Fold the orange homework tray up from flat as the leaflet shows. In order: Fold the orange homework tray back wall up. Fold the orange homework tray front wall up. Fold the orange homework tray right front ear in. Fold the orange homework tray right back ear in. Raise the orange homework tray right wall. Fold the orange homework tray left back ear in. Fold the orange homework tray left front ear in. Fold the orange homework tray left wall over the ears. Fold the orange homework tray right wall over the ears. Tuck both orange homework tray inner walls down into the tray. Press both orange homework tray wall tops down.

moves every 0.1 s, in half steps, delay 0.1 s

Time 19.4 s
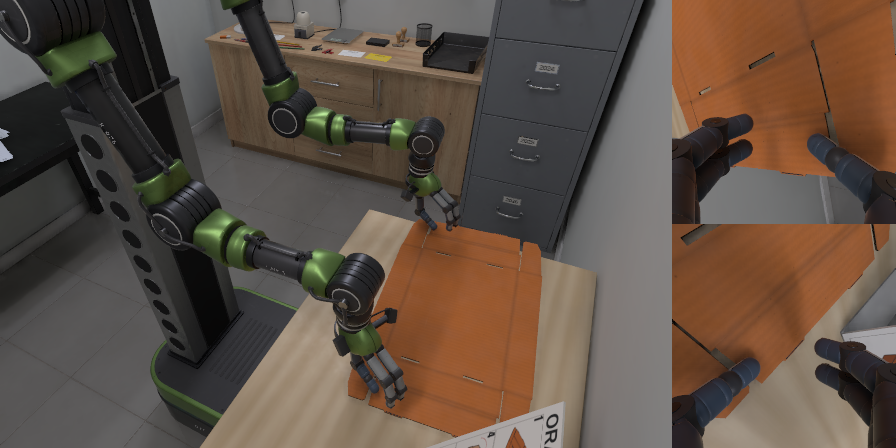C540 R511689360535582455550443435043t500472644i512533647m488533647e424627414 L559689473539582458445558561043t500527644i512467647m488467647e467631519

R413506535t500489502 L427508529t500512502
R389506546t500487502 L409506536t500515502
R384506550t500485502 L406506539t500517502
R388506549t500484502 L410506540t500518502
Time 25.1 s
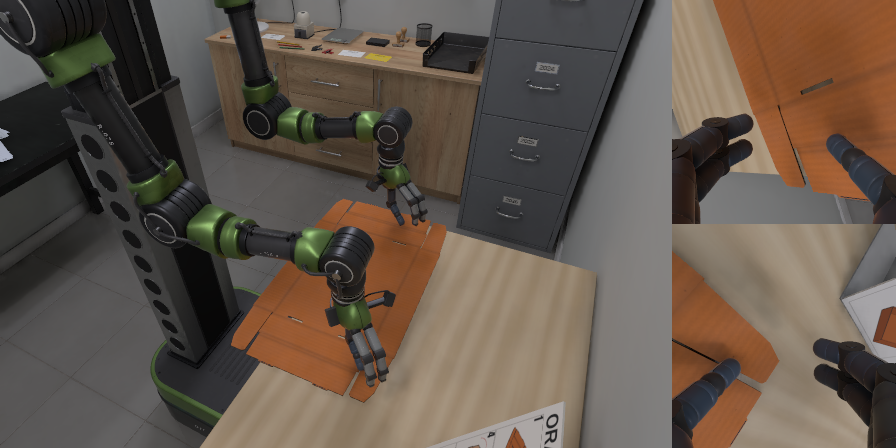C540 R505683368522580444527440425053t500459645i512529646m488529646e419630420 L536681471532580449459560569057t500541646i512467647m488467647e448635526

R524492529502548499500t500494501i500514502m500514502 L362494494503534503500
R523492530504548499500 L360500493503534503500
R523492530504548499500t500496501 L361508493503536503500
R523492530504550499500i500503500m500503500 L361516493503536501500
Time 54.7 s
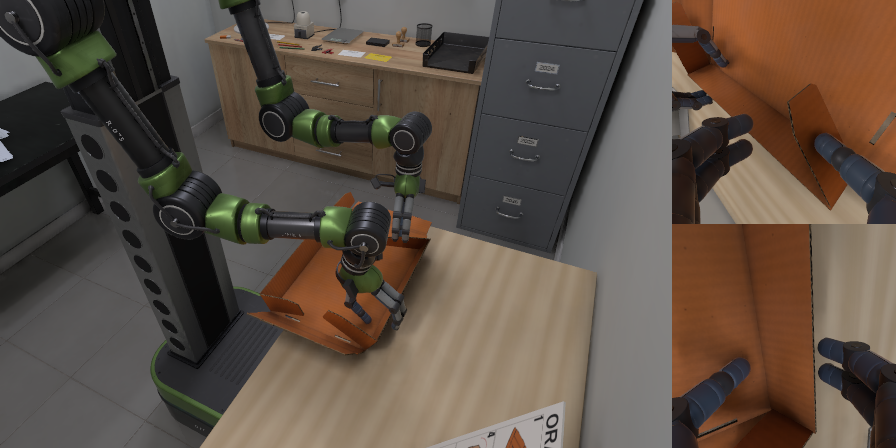C540 R514688399538590480580457457055t500464645i512535646m488535646e423628424 L531676453486577437519564574050t500534646i512467647m488467647e462632517

L440490621501512502500
L414494609502512499500
L400498600504508499500
L389500589506502498500
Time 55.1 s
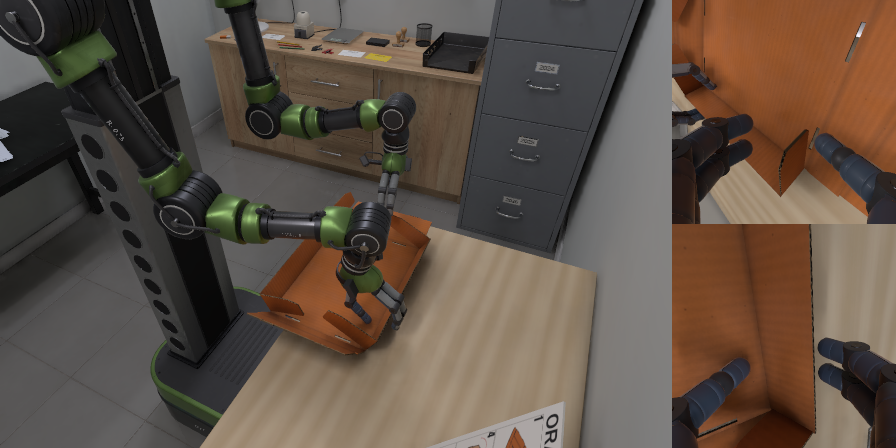C540 R514688399537591480580458457055t500464645i512535646m488535646e423628424 L522674473482577438523564573050t500534646i512467647m488467647e451634525

L384502581508500499500
Rt500477500 L379502576510498498500
L379502574510498498500
L375502575510496498500
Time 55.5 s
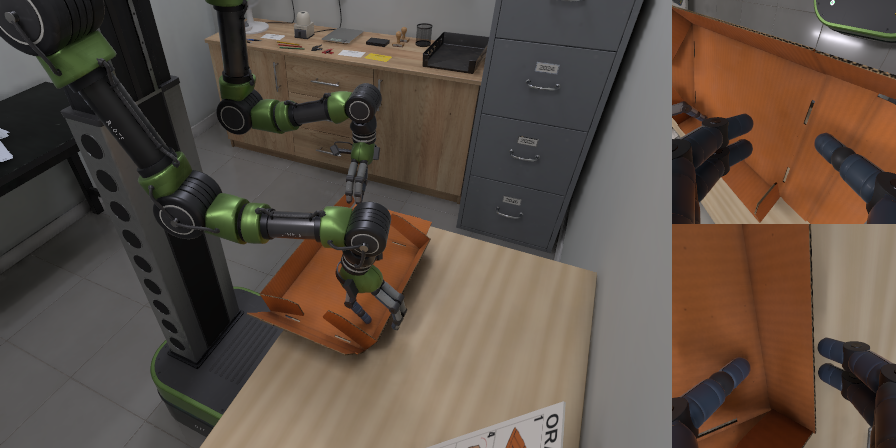C540 R514688399538591480580458457055t500464645i512535646m488535646e423628424 L504674486483579442523561576050t500534646i512467647m488467647e432634533

L394522564
L430554541
L484568515
L536554494503500501500
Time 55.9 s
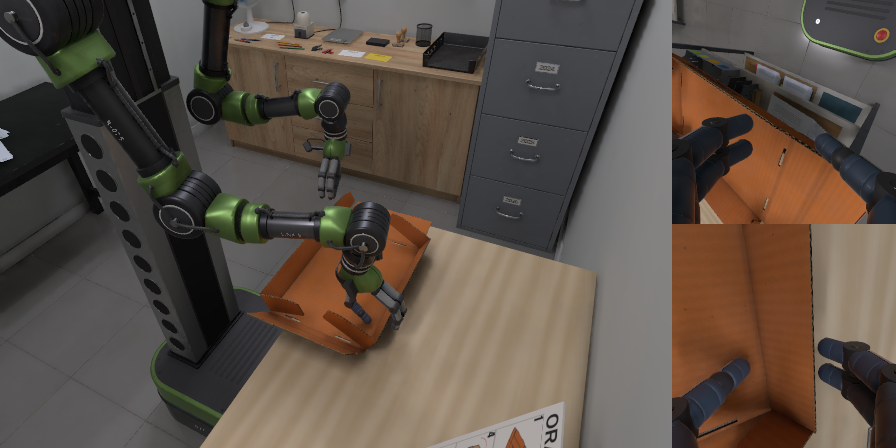C540 R514688399538590480580457457055t500464646i512535646m488535646e424628424 L488679496485582444522558578050t500534646i512467647m488467647e412629539

L573518473
L590482451500502500500
L580464425498504501500
L558458402496504500500
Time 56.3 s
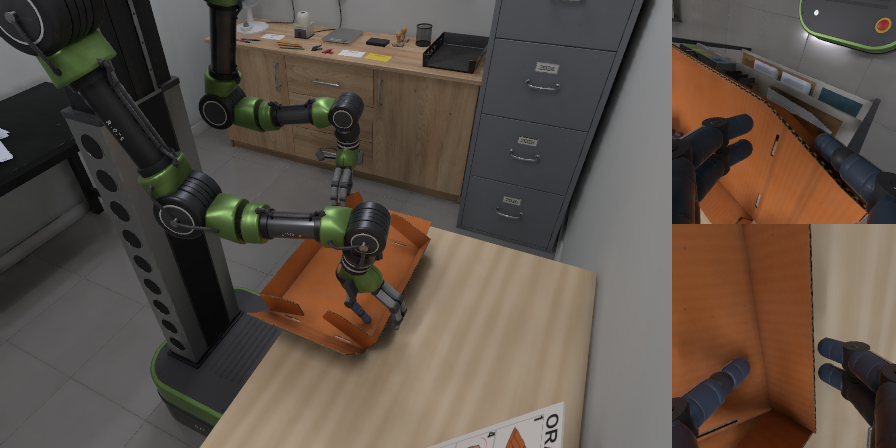C540 R514688399538590480580457457055t500463645i512535646m488535646e423628424 L498682492484582444523558579050t500534646i512467647m488467647e420632537

L522466388496506501500
L488478382494504502500t500500499
L452494390494506502500
L422512406494506502500
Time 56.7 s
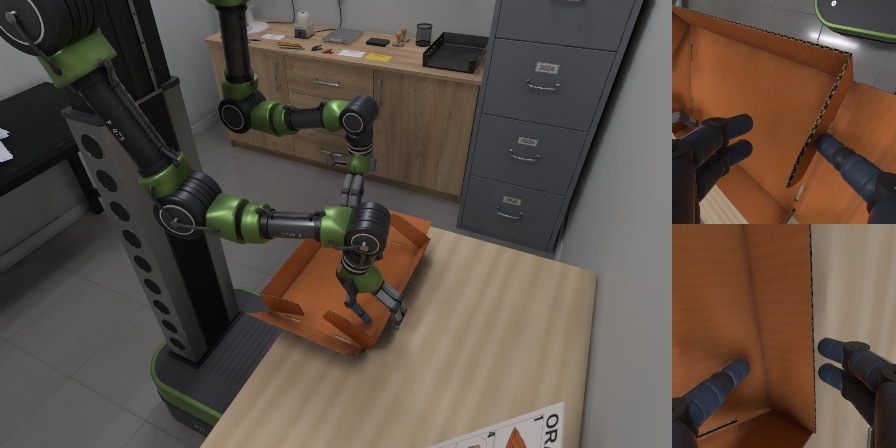C540 R514688399537591480580458457055t500463645i512535646m488535646e423628424 L502677474482581443524559577050t500535646i512467647m488467647e433634534

L409522433494506500500
L412526464493506503500t500499500
L432522486
L461514498
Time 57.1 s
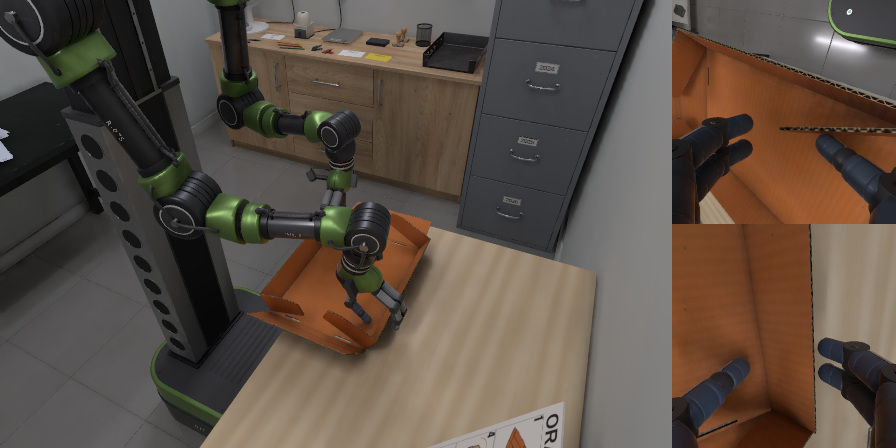C540 R514688399538591480580458457055t500464645i512535646m488535646e424628424 L489680464480579442526562574050t500534645i512467647m488467647e431634538

hold
L494502500
hold
hold
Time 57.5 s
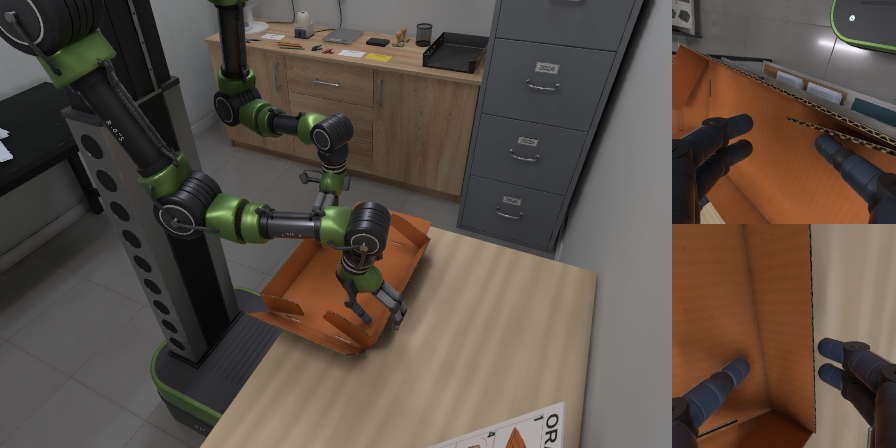C540 R514688399538591480580458457055t500463645i512535646m488535646e423628424 L485681464479578441526563573050t500534645i512467647m488467647e429633541

L540484508497500499500
L578468523496500500500t500500501
L603460554496498501500
L601464581498492501500
L575478586502478499500
